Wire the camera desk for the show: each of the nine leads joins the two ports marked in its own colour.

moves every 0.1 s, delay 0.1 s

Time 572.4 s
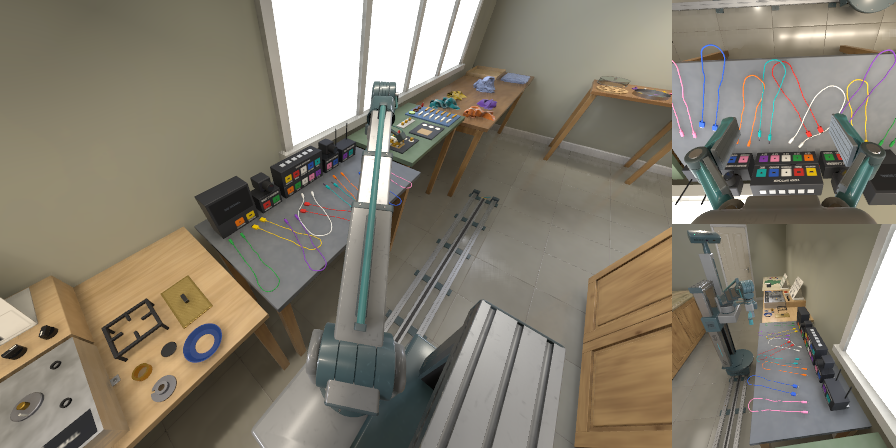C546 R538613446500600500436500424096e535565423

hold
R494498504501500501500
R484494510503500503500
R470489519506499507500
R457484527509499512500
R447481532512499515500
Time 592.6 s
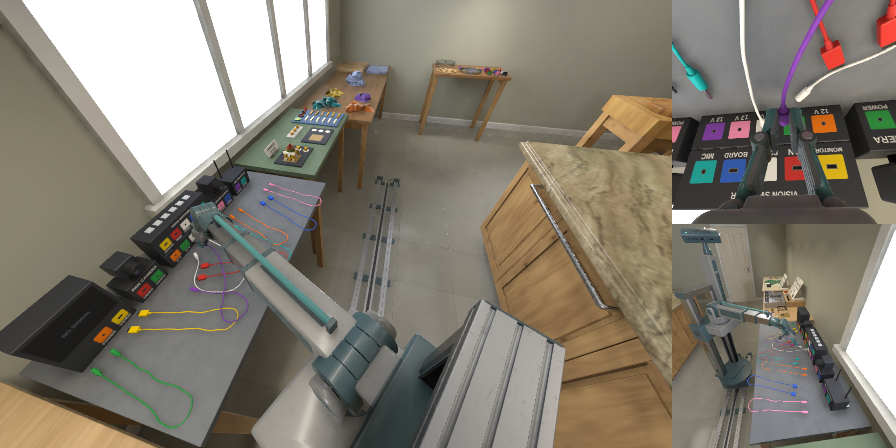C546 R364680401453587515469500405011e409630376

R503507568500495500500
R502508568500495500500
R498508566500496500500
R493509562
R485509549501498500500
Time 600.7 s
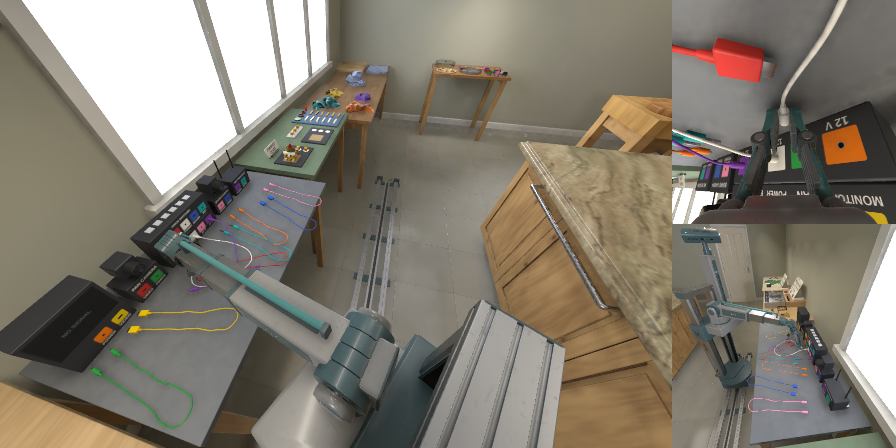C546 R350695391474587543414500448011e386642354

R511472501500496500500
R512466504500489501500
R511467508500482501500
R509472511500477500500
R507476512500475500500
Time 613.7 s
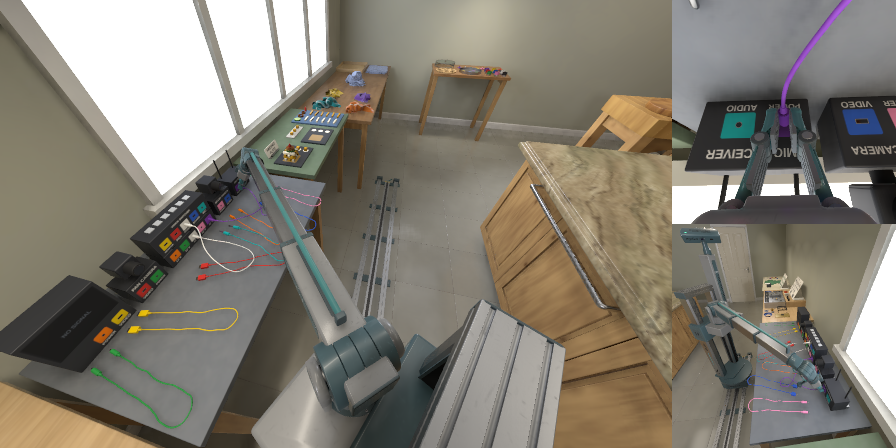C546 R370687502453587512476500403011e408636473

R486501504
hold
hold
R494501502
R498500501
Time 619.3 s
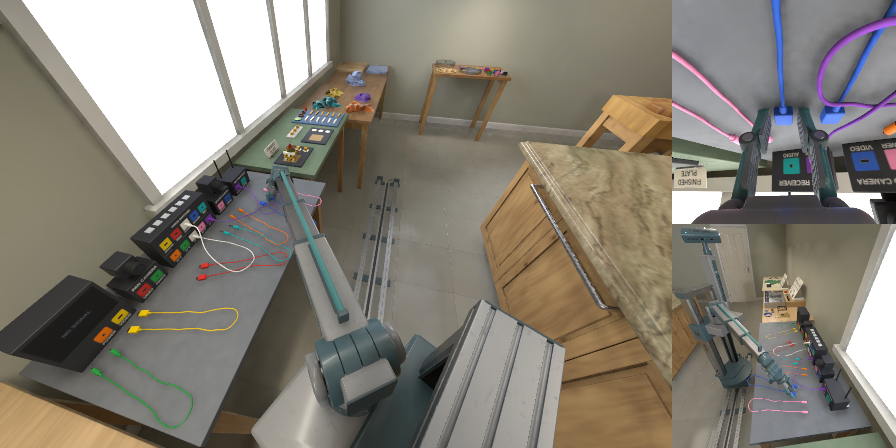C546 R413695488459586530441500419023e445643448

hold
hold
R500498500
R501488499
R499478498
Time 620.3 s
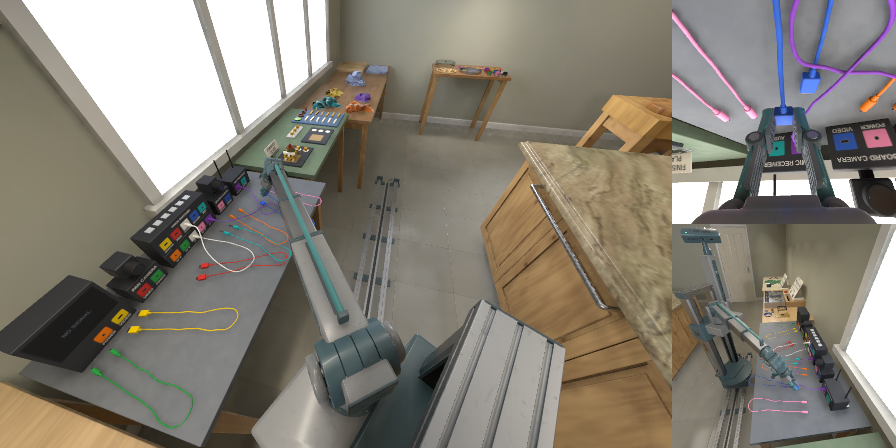C546 R402684484456587525451500413020e437634447

R434498478499478500500
R433500480499480500500
R435502484500485501500
R444505491500490501500
R456506497
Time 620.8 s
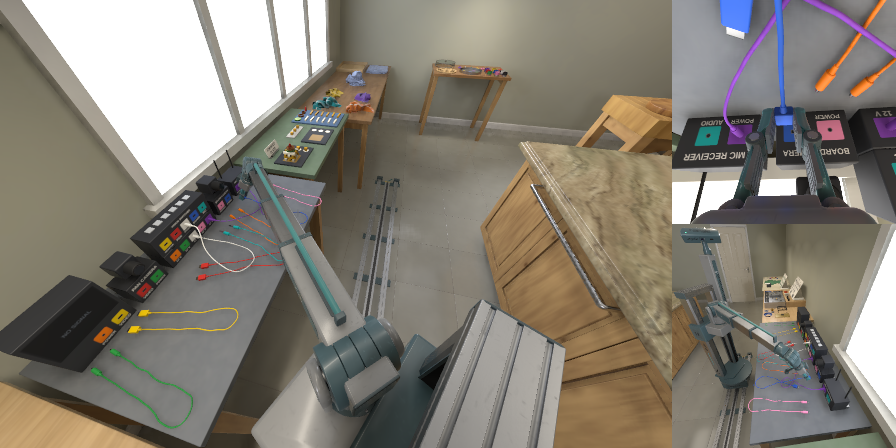C546 R376684476452587512475500403020e416634447

R473505500
R486503500500500500500
R496501500
hold
hold
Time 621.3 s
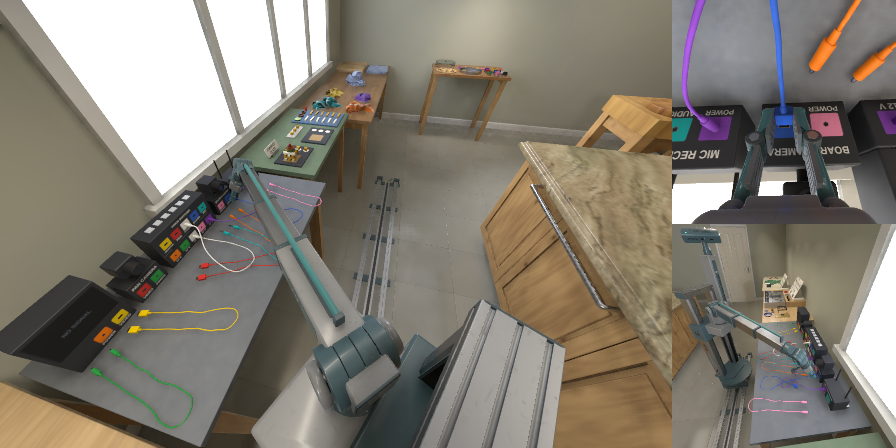C546 R369686476451587512476500403020e410635448

R496502502
R492503503
R489503504
R488502503
R488501503501500500500
R488500503
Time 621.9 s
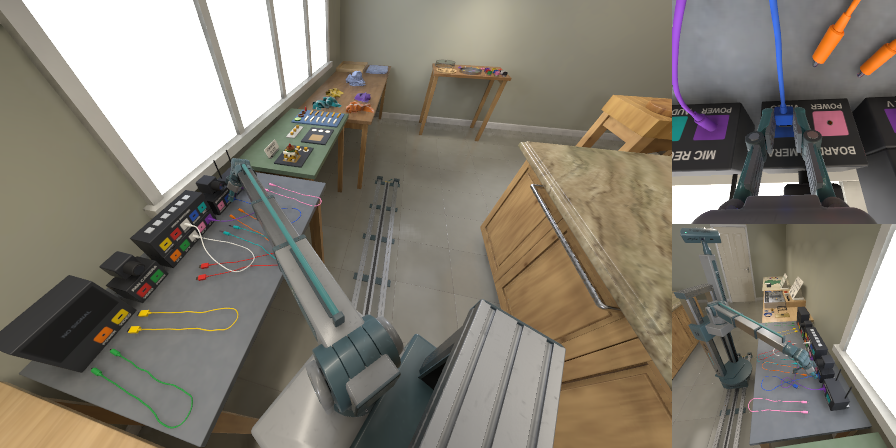C546 R365686477452587512476500403020e406636449

R488500503
R486500504
R485500504
R485500505
hold
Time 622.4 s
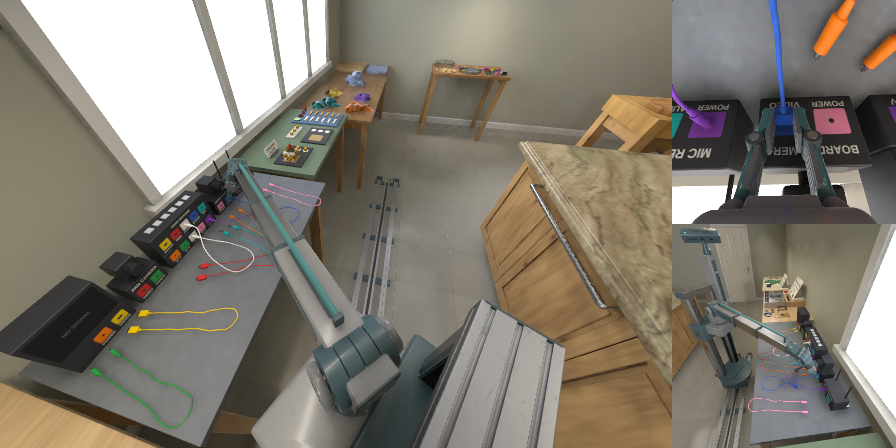C546 R363686478453588512476500403020e403635450

hold
R494500503
R498500501
R499500501
hold
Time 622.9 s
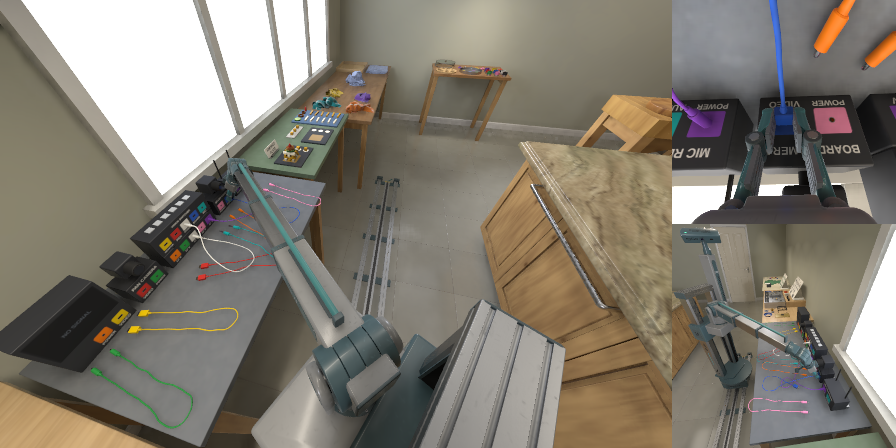C546 R363686478452587512476501403020e404635450

hold
R500500500500500500500
hold
hold
R499500500
R499500500500500500511
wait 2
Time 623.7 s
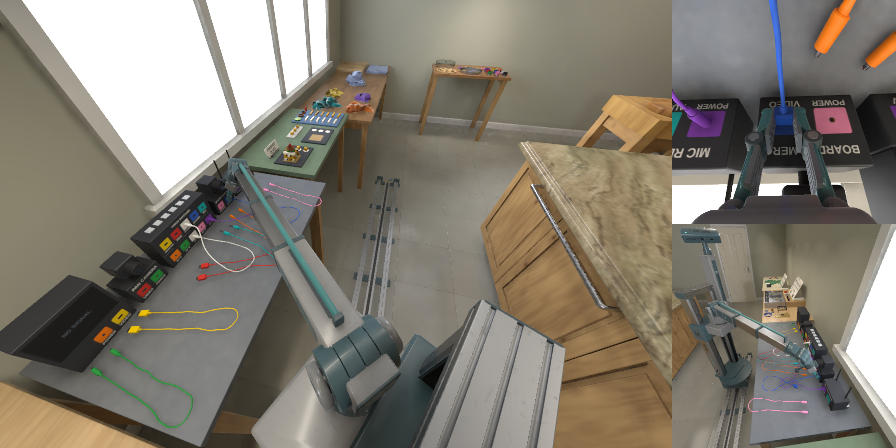C546 R363686478452587512476501403028e404635450

hold
hold
R500500500500500501500
R501496500
R506488498
R511477492
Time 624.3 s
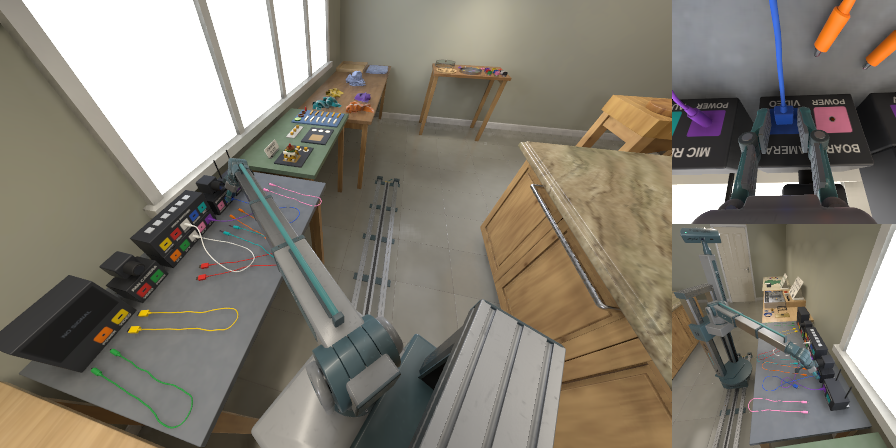C546 R364685478452587512476500403031e405635449

R517466479500498500500
R519462464500496500500
R517468448500493500500
R513478437500492500500
R510487430500490500500
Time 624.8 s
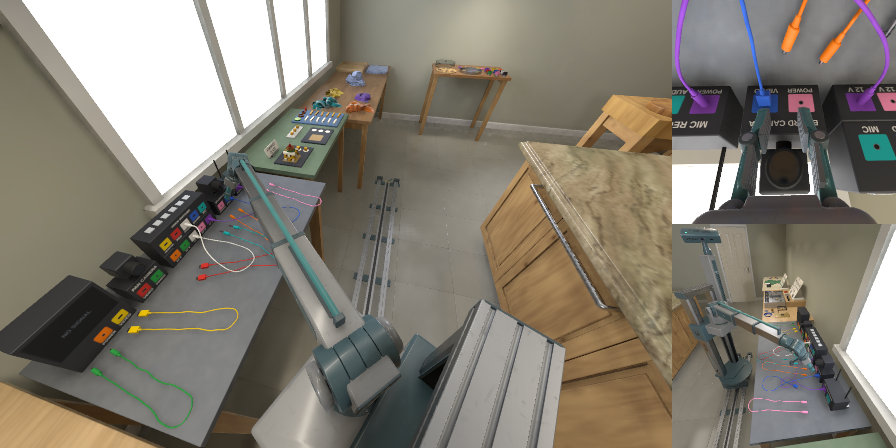C546 R370673463451587510482501402031e412623436

R509494428500490500500
R509497427500489500500
R509499426499488500500
R510500426499488500500
R510500427499488500500
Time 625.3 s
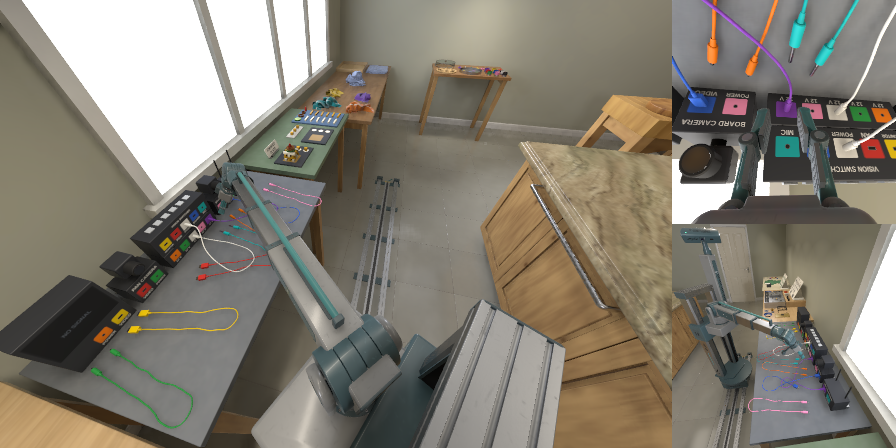C546 R374671433450587502497501400031e417622412

R510500427500488500500
R510501427500488500500
R510504427500488500500
R510509428499489500500
R509517430499490500500
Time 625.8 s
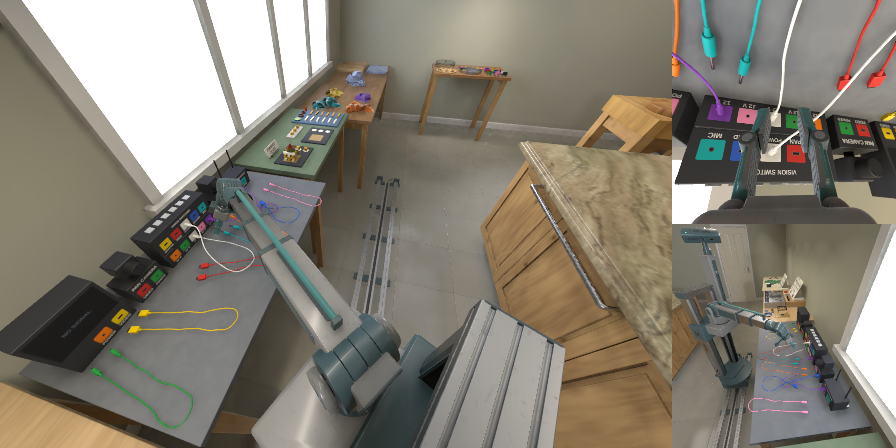C546 R378672404450587494513501401031e422623388

R508524436499492500500
R504529449500494500500
R501527465500496500500
R500518481
hold
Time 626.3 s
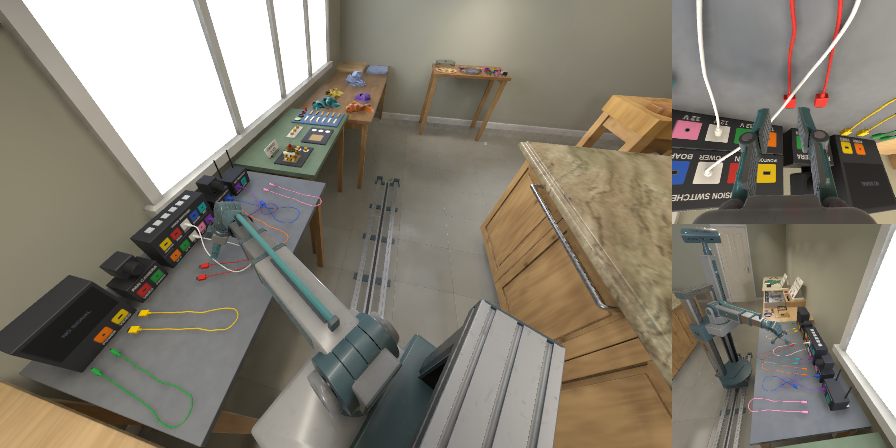C546 R380682384451587490522500402031e425631372

hold
R500501500
hold
R500500500
R498495494
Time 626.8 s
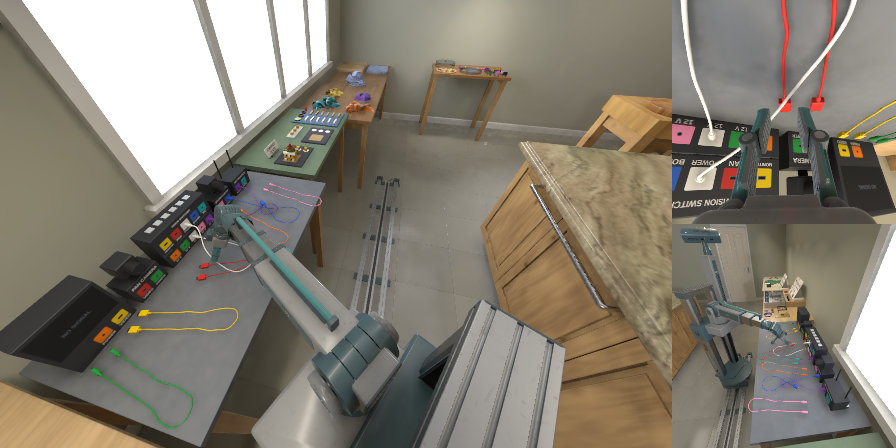C546 R380683383451587489522500402031e425632371

R496490486
R493490475500499499500
R492494466500498499500
R491502465
R492510469
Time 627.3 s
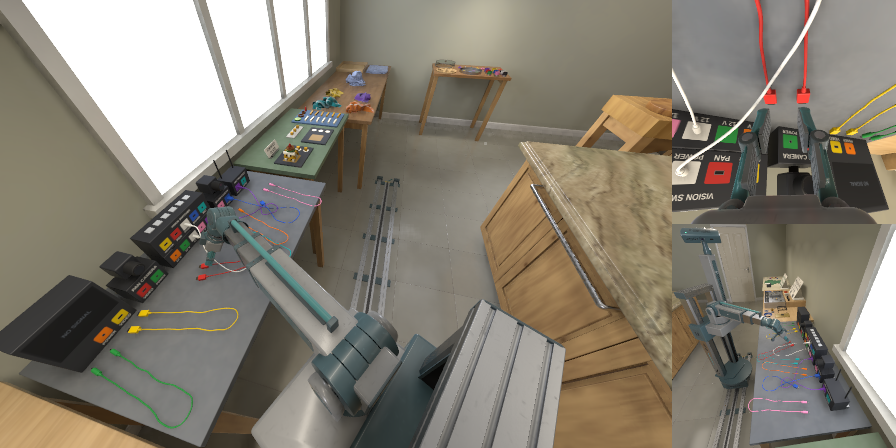C546 R378680374452587489523500403031e423629363

R494511479
R497508488
hold
R500501499
hold
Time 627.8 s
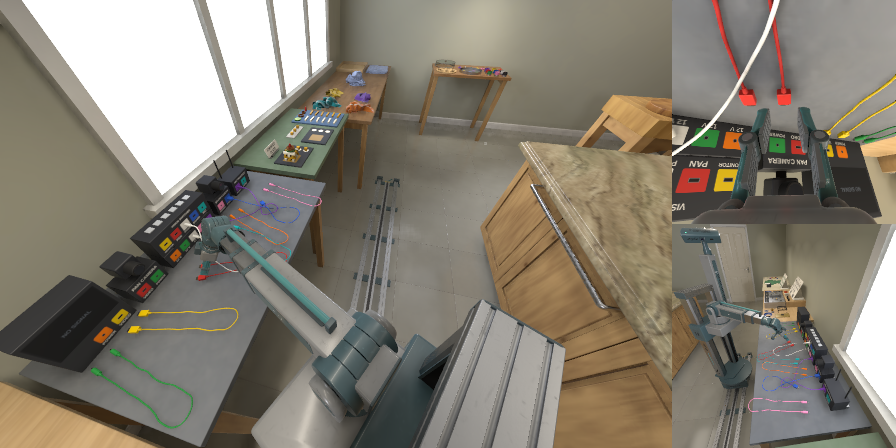C546 R376683368452587488523500403031e422632358

hold
R496508499499499500500
R491516498499498501500
R486525497
R483528496500498501500
R485526496
R488521497
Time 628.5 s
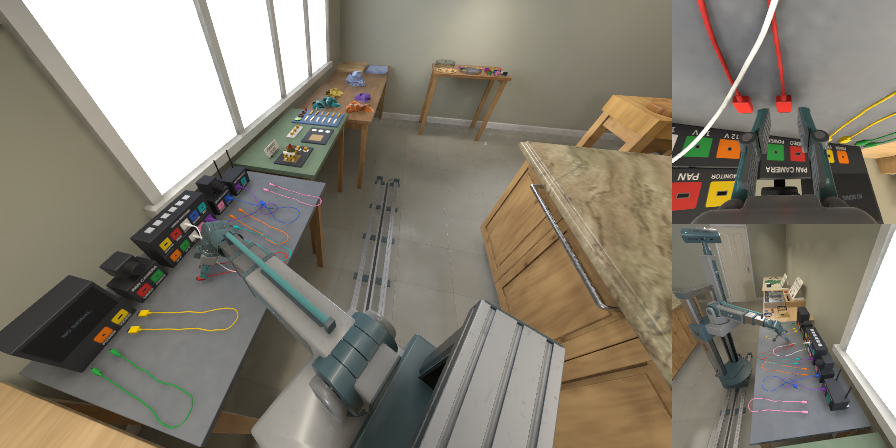C546 R372691367451586487526500403031e418639359

R493513498
hold
hold
hold
R500500500500500500469
hold
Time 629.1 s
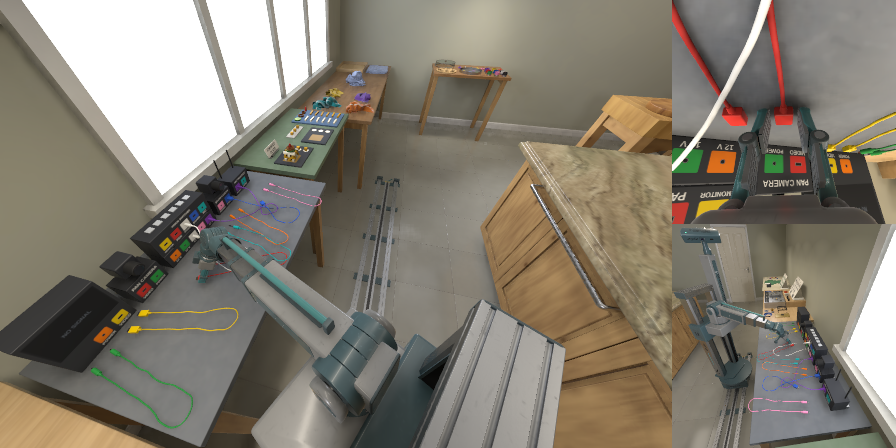C546 R370695367451586487526500403031e416642358

hold
hold
hold
hold
R500498500
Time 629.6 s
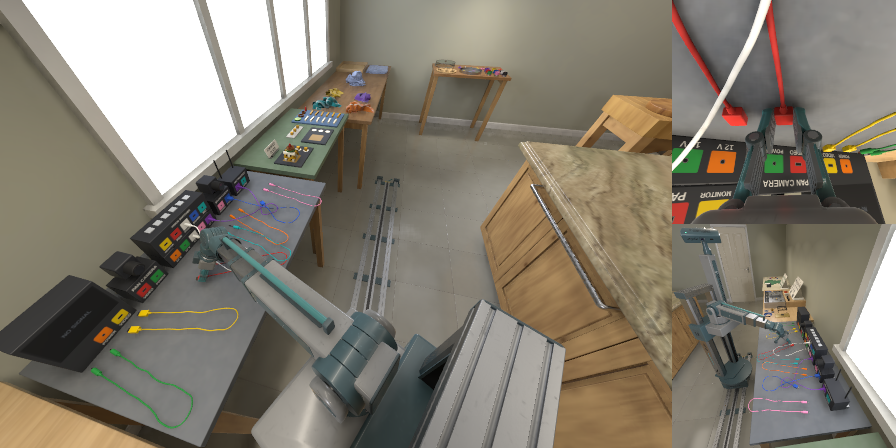C546 R370695367451586487526500403020e416642358

R501487499
R501474496500501500500
R493464488500506500500
R482461480500513500500
R471469473500519500500
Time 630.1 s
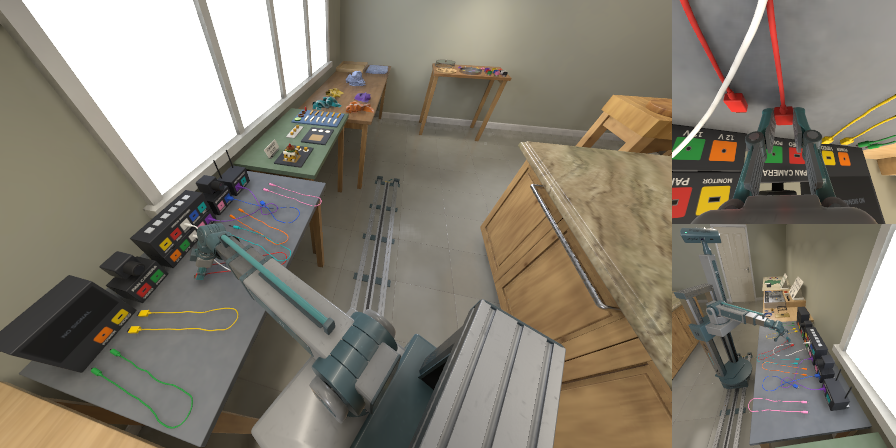C546 R369687365451586488523500403020e415634354

R464479469500523500500
R460491468500525500500
R457499467500525500500
R453507467500524501500
R450512469500521501500
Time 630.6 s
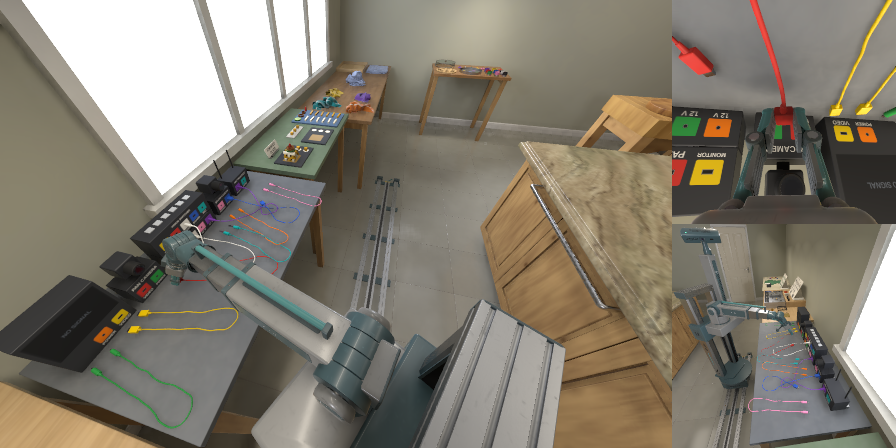C546 R354681352451587505491500400020e402630336

R451515478500514501500
R457514488
R472509496
R486504500
hold
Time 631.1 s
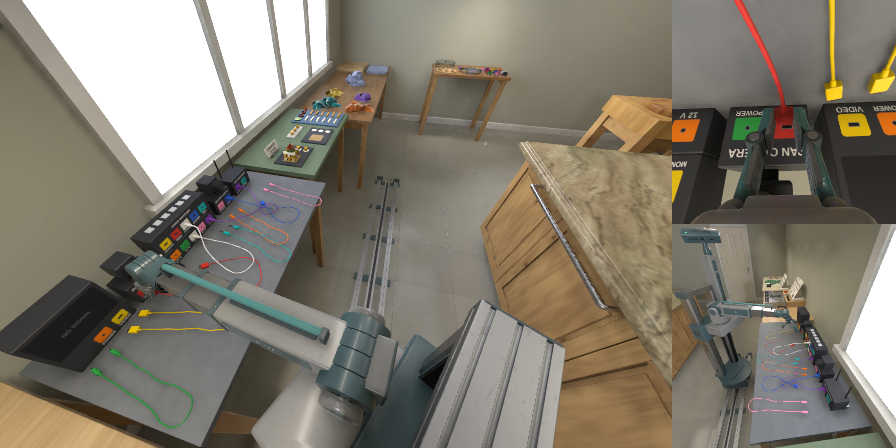C546 R337686345451586512475500403020e388634329

hold
R500500500
hold
R498501500
R493502501
R489503502
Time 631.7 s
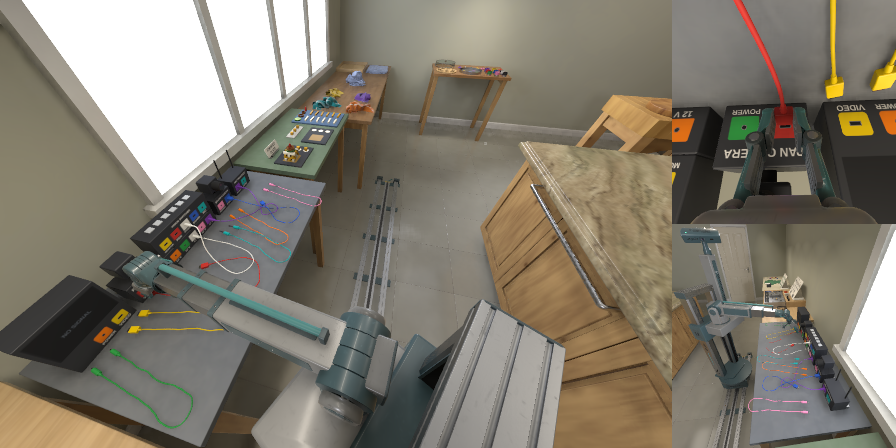C546 R336686345451586512475500403020e387635329

R488502503
R488501503
R488500503
R488500503
R487500503
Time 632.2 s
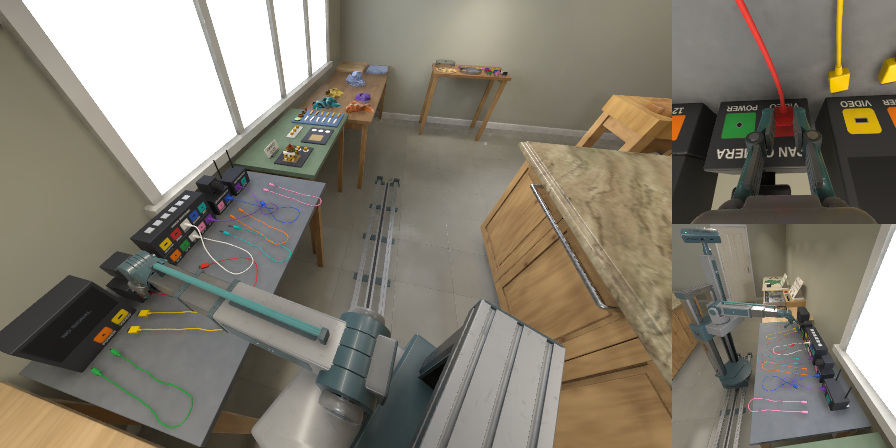C546 R332686346452587512475500403020e382635330

R486500504
R486501504
R488500503
hold
R491500503
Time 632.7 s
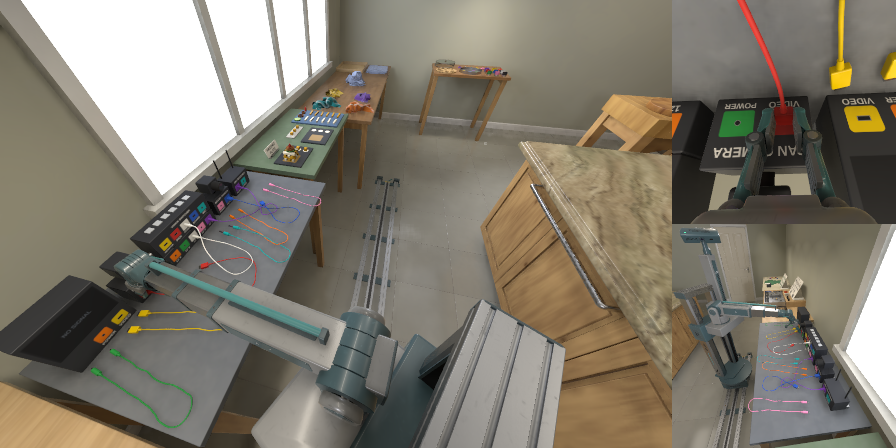C546 R330686347453587512476500403020e379635331

R496501501
R498501501
hold
hold
R499500500500500499500
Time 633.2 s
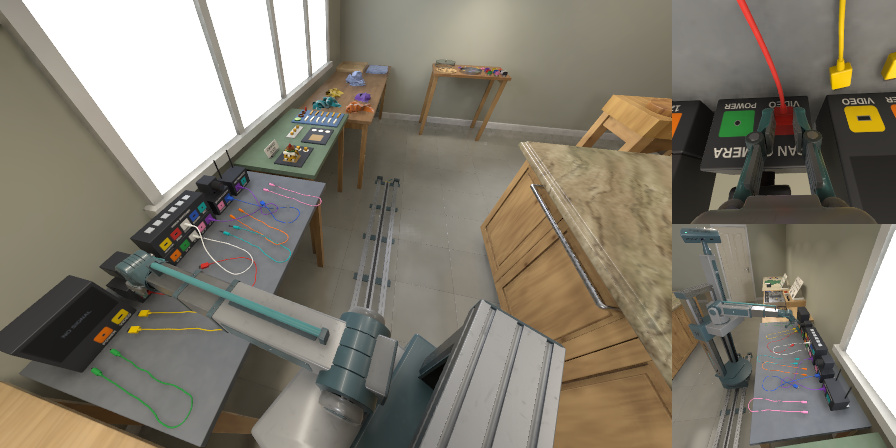C546 R331687347452587512475500403020e381635331

hold
hold
hold
R500500500
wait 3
R499500500500500500510
R499500500500500500508
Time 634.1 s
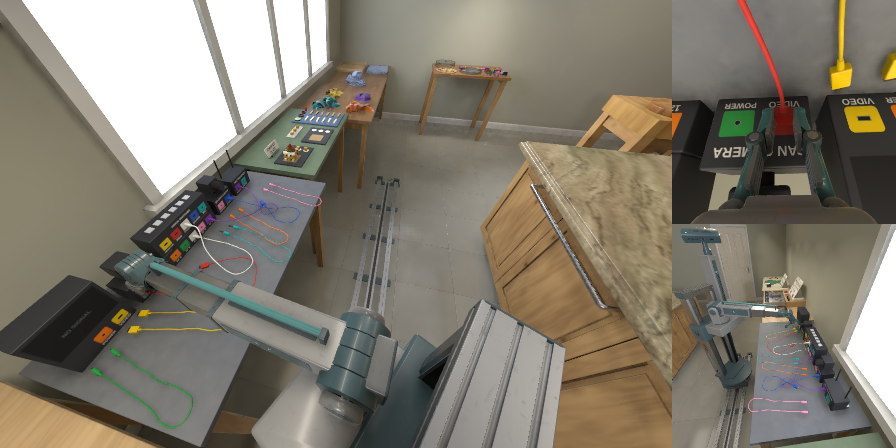C546 R331686347452587512476500403020e381635331

hold
hold
hold
R500500500500500501500
R501498500
R504492499
